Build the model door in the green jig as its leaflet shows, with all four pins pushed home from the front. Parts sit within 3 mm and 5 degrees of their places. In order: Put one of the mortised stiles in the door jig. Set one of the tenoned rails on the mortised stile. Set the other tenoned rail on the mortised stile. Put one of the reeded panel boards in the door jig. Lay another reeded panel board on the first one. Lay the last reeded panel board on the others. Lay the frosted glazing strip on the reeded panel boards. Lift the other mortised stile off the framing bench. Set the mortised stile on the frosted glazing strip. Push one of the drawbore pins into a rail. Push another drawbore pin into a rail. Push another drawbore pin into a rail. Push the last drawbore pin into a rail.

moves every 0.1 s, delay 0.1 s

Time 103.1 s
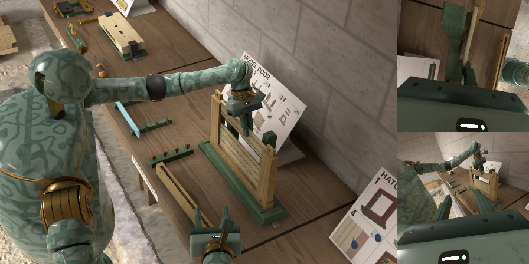C541 R509727445494515599600500506054e452753370 L543773560518591463411499455007e464742590

L499519500
L500513500
L500510500
hold
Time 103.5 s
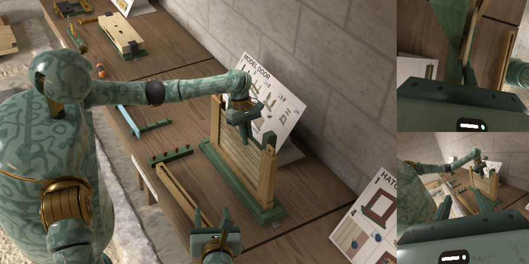C541 R509727445494515599600500506054e452753370 L543781560518591463411500455007e463747590

L499501500
hold
hold
L499501500500500501523
hold
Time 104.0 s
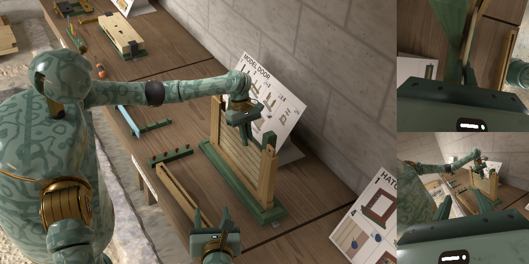C541 R509727445494515599600500506054e452753370 L543782560518591463411500455007e463747589

hold
hold
L500494500
L500486500500500499500
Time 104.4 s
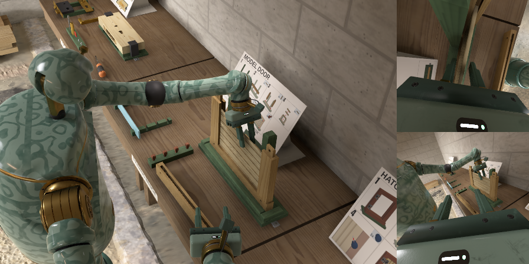C541 R509727445494515599600500506054e452753370 L543782560517591463411499455030e463747589

L498477498
L494470497
L483468491
L467470483e488502518
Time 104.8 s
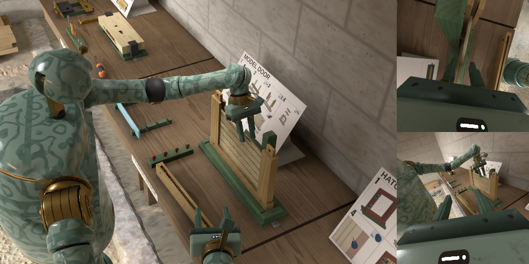C541 R509727445494515599600500506054e452753370 L542774559518591463411500455030e463744591

L456478478
L454486477
L459494482
L467500493
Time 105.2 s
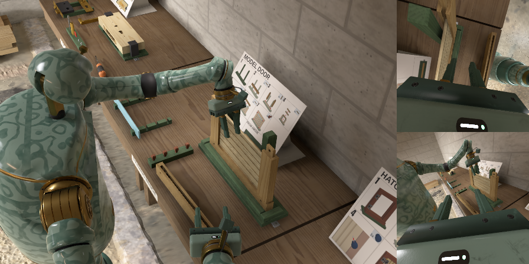C541 R509727445494515599600500506054e452753370 L527764551519591464411501454030e457746599

L468506508497501500500
L464509523493501498500e460520528
L458511535489500496500e444526532
L456511541486500494500
